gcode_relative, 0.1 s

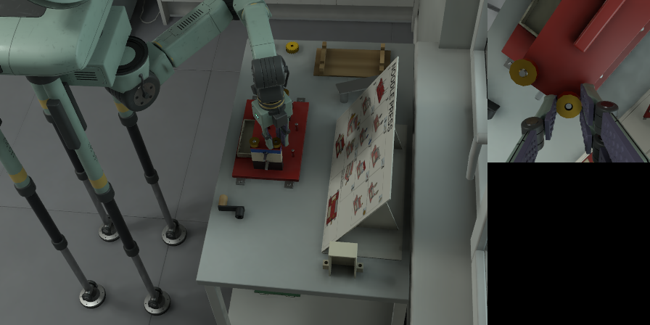R 601 -76 134, 0 0 -100, 80 60 0, 24. Base. Camera 840 -1179 1560, -17 57 -80, 98 15 -11

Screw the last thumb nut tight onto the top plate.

G91 G1 X0.0 Y0.0 Z0.0 A0.0 B0.0 C-0.2 S15.3
